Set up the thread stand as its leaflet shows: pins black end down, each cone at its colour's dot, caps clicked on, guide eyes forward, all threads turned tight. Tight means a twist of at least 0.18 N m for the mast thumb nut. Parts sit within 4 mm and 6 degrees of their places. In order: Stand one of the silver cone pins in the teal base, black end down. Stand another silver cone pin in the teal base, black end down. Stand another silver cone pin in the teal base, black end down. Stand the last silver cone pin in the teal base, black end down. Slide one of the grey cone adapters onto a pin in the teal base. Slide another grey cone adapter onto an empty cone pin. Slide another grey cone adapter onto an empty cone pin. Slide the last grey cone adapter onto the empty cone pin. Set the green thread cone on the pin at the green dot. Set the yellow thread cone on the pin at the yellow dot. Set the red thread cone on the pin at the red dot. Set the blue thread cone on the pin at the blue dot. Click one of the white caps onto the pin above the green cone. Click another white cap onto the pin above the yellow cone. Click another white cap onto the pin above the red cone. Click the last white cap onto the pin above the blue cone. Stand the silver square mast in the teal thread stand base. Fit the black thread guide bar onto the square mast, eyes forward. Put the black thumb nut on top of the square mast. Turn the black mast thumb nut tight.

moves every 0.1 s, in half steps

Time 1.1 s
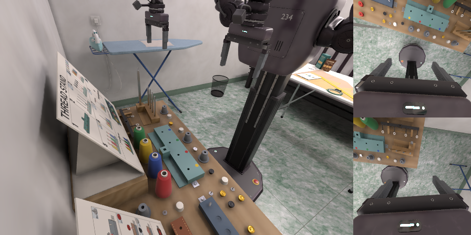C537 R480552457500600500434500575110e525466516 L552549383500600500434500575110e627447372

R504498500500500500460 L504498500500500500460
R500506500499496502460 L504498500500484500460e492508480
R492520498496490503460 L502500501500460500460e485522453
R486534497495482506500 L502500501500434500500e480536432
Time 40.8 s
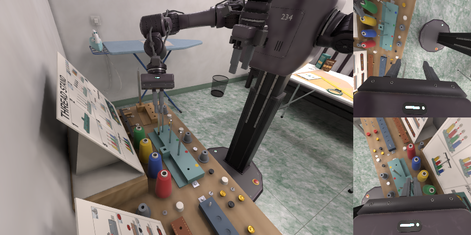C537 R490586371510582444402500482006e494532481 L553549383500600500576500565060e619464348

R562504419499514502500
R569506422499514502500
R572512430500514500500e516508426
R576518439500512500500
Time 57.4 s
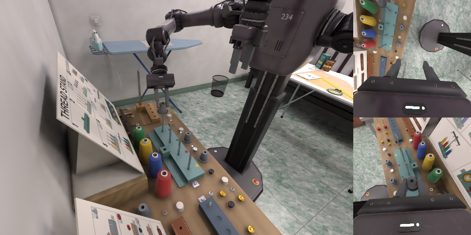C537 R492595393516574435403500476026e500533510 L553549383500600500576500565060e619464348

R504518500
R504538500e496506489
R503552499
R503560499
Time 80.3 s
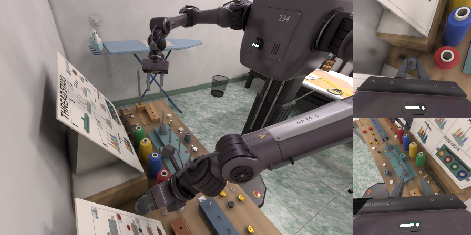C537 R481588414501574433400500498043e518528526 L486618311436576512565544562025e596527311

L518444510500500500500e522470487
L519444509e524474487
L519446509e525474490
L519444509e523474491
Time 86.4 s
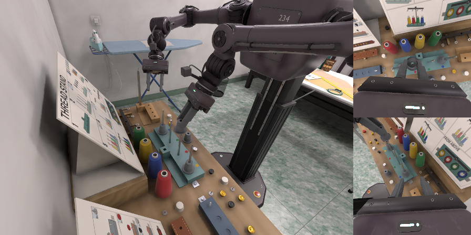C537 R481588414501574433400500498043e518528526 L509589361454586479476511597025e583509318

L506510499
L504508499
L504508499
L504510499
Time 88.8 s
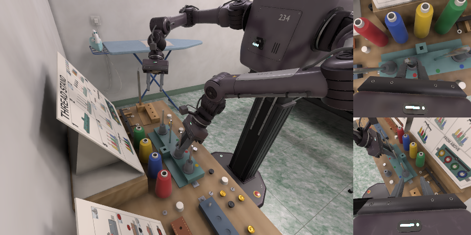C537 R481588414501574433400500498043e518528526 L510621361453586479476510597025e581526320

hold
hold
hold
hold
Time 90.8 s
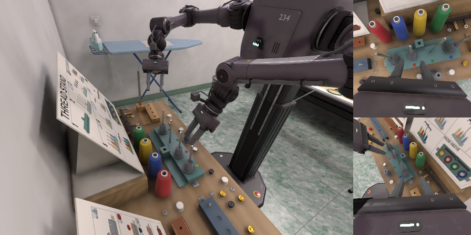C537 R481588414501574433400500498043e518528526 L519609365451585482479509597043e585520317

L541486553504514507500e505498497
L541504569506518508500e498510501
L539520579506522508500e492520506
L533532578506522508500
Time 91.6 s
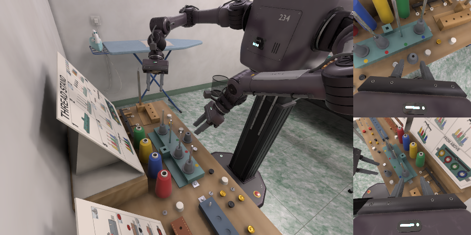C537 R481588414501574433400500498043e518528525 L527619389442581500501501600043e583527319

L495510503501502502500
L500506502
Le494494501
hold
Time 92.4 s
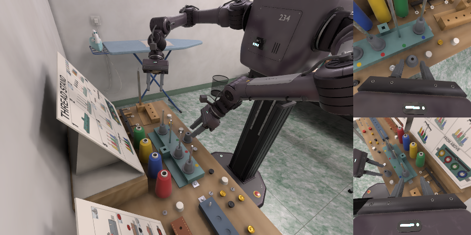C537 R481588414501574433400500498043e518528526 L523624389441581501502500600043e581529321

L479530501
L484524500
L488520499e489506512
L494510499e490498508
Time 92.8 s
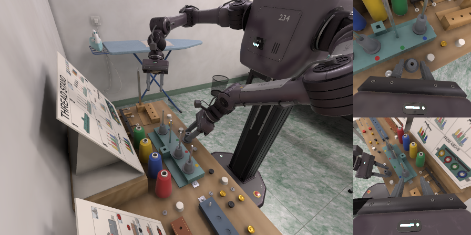C537 R481588414501574433400500498043e518528525 L519629389441581501502500600043e579531323

Le495496503
L502498500
hold
L502498500500502500460
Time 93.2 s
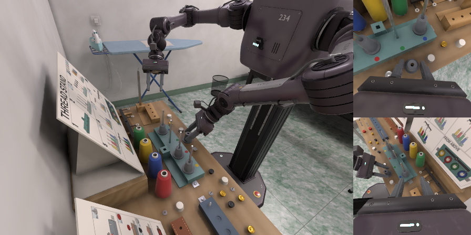C537 R481588414501574433400500498043e518528526 L519629390441581501502500600043e578531324

L502498499500502500460
L504500499500500500460
hold
L502498500
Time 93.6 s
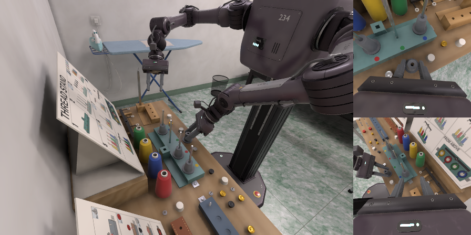C537 R481588414501574433400500498043e518528526 L519629390441581501502500600028e578530324

L502498500500500500465
hold
hold
L502496499
L502480499
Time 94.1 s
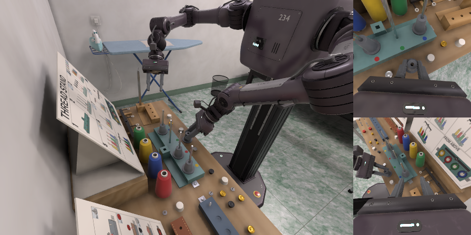C537 R481588414501574433400500498043e518528526 L519629390441581501502500600027e578530324

L500460498500498500500
L497440495500496500500
L492424492500492500500e504476493
L482414488500488500500e496470499
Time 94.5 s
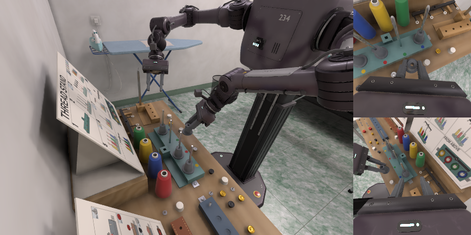C537 R482588414501574433400500498043e518528526 L518615388441581499498500600027e580527321

L476412482500486500500e493466503
L468412478500486500500e491462504
L464414477498484500500e483460510
L463416475498484500500e483458512
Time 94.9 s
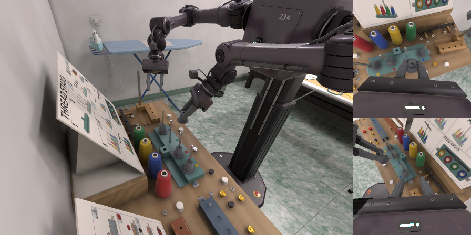C537 R481588414501574433400500498043e518527525 L510595384442581492487500599027e578519322

L461422474500486500500e487460509
L463436475500488500500
L466448478500490502500
L472474481500494502500
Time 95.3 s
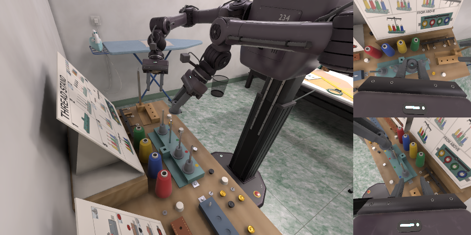C537 R481588414501574433400500498043e518528526 L502583379442581488479500598027e577511324

L477496484500496500500
L488514491500496500500
L497522495
L502514499
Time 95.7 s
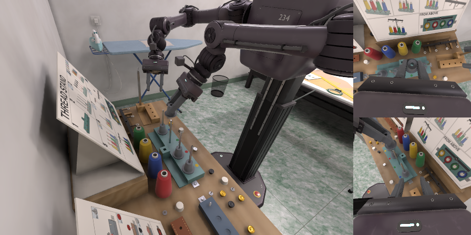C537 R481588414501574433400500498043e518528526 L499586377443581486476500597027e576513325

hold
hold
hold
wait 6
L502504499
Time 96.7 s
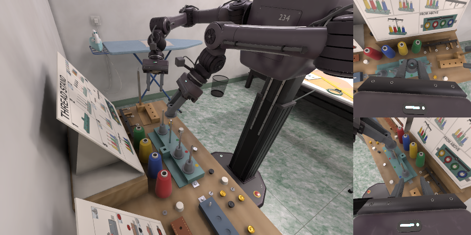C537 R481588414501574433400500498043e518528526 L499586377443581486476500597027e576513324

L504508499
L504510499
L504510499
L504510499
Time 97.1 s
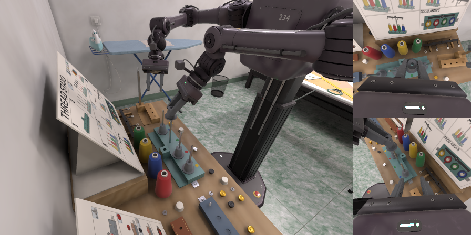C537 R481588414501574433400500498043e518528526 L499589377443581486476500597027e576514324

L504510501
L504510501
L504510499
L504508499e498498501
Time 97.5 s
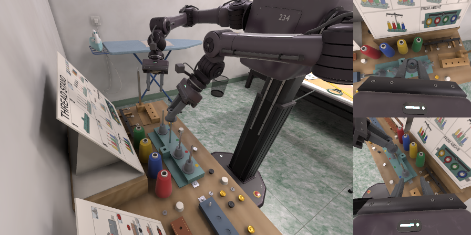C537 R481588414501574433400500498043e518528526 L499592377443581486476500597027e576516324

L504508499
L504508501
L502510500
L502510499
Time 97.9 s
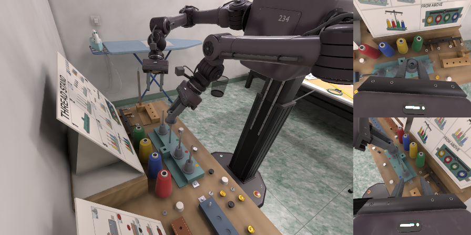C537 R481588414501574433400500498043e518528526 L499594377443581486476500597027e576516325

L502510499
L502506499
L504502499
hold
hold
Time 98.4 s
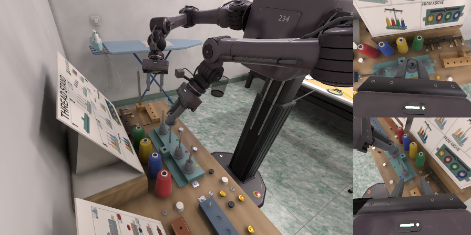C537 R481588414501574433400500498043e518528526 L499595377443581486476500597027e576517325

hold
L502518500
L504538501500500502500
L504554501
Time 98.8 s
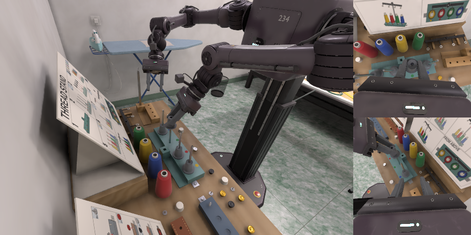C537 R481588414501574433400500498043e518528526 L499601377442581486476500597027e575520325

L502560500e497528505
L504568499e496526509
L504566499
L504554501
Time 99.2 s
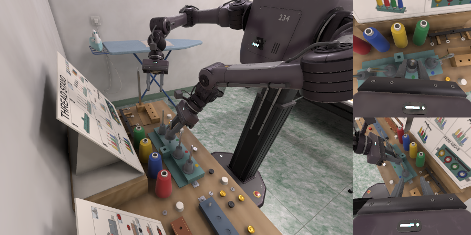C537 R481588414501574433400500498043e518528526 L500616377443581486476500597027e575526326

L502538500
L502524499
L504518499
L504516499
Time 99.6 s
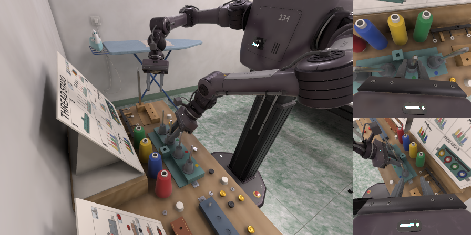C537 R481588414501574433400500498043e518528526 L500622377442580486476500597027e575530327

L502514500
hold
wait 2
L502500499500500500533
hold
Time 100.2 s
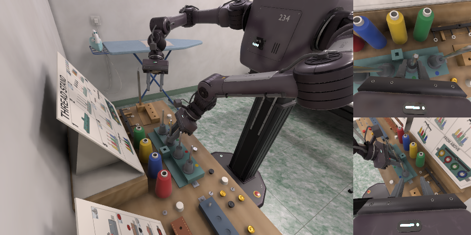C537 R481588414501574433400500498043e518528526 L499623377442580486476500597027e575531327

hold
hold
hold
hold
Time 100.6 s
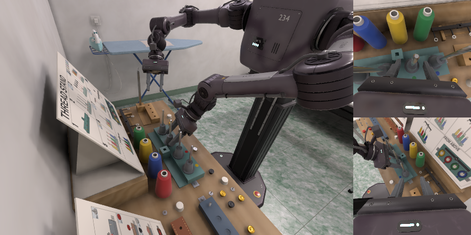C537 R481588414501574433400500498043e518528526 L499623377442581486476500597060e575531327

L510488502e498492501
L521472505e501484496
L530460505
L534454506
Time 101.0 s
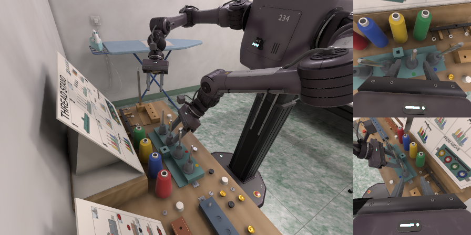C537 R481588414501574433400500498043e518528526 L503618378442581486477500597060e576528326

L527450506500504498500
L517450506501510496500
L496452501501514494500e507468489
L468458495500520492500e500466498
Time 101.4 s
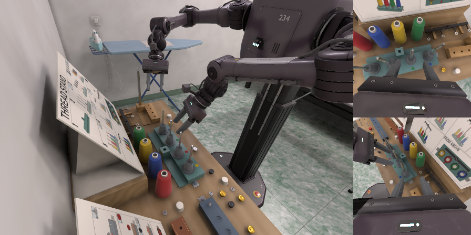C537 R481588414501574433400500498043e518528526 L506608379444582490483500599060e578523323

L445464489500526490500e496466501
L431472486501530488500
L423478486501532488500
L423486486501532488500
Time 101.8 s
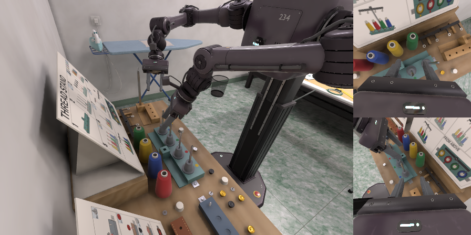C537 R481588414501574433400500498043e518528525 L491602376450587502505500600060e576517324

L427498489500530490500
L434512493498526491500e457500550
L451520497497520493500
L471518499499512498500
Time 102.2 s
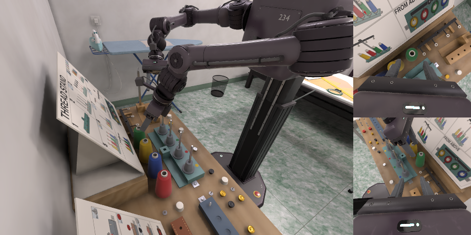C537 R481588414501574433400500498043e518528526 L476604375458590510524500597060e568517334

L490516500500506500500
L498510500
L500504500500502500500
L502502500
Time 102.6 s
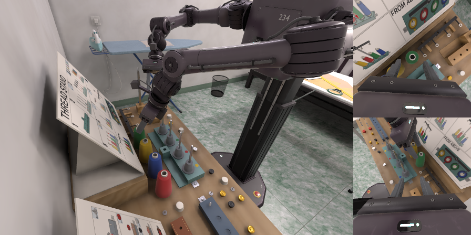C537 R482588414501574433400500498043e518528526 L474606375459591512528500596060e566518336

hold
hold
L502498499
hold
hold
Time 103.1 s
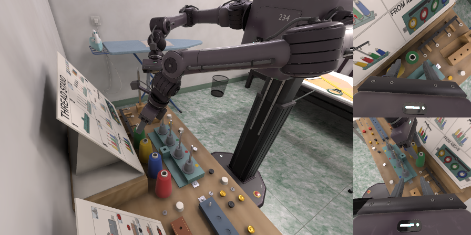C537 R481588414501574433400500498043e518528526 L474607375459591512528500596060e566519336

L496512501
L489528504
L486534505
L487532503
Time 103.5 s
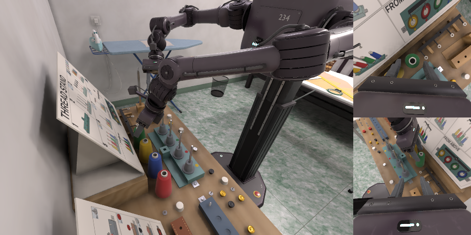C537 R481588414501574433400500498043e518528526 L471613376459591512528500596060e564522339

L489526502
L494522501
L498512500
hold
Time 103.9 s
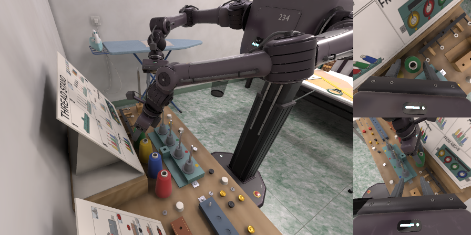C537 R481588414501574433400500498043e518528526 L469617376459591512528500596060e563525342

hold
hold
hold
L504496499
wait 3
L504498499500498500494
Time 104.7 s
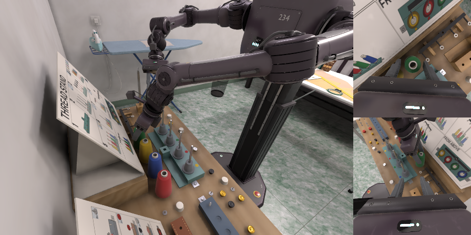C537 R481588414501574433400500498043e518528526 L469617376459591512528500596060e563525342

hold
L504498499500500500500
hold
L502498499500500500494
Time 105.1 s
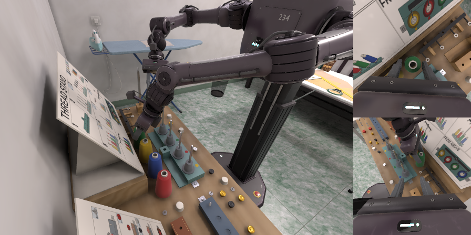C537 R481588414501574433400500498043e518528526 L469617376459591511527500596054e563525342

L502498500500500500494
L504498501500500500494
L504498499500500500494
L504498499500500500494
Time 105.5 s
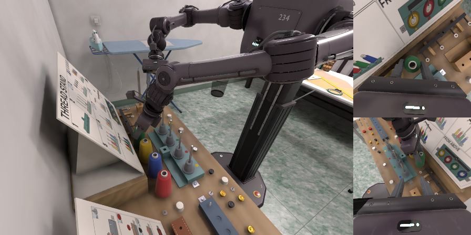C537 R481588414501574433400500498043e518528526 L469617376460591511527500596044e563525342

hold
L504488501
L502470499500500500494
L507448497e502470492
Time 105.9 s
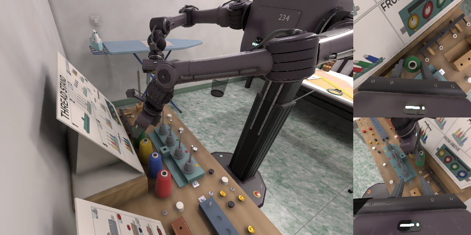C537 R481588414501574433400500498043e518528526 L469614376460591511527500596044e563524342

L516430502e508456483
L529418501
L543414502
L553416500
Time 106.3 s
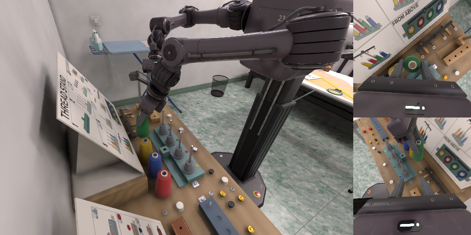C537 R481588414501574433400500498043e518528526 L475598376459591511527500596044e567514335

L559420502
L563424503e535458465
L565428503e536460468
L563436503e536468471
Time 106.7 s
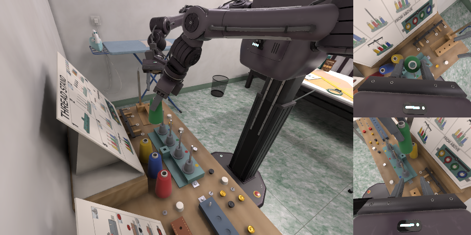C537 R481588414501574433400500498043e518528526 L488581377459591511527500596044e576505326

L559450504e533478475
L551472502e525486481
L543494502
L531514501
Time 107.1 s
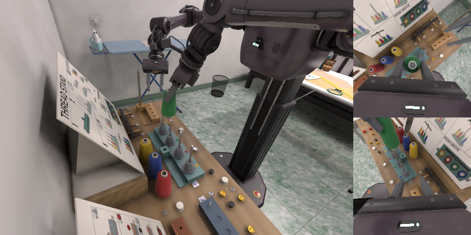C537 R481588414501574433400500498043e518528526 L499574378459591511527500596044e582501321

L516522500
L508520500
hold
hold
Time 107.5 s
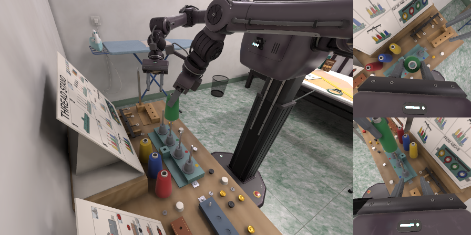C537 R481588414501574433400500498043e518528526 L500578378460591511527500596044e582503320

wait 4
L502498499
hold
L502504499
L502514499
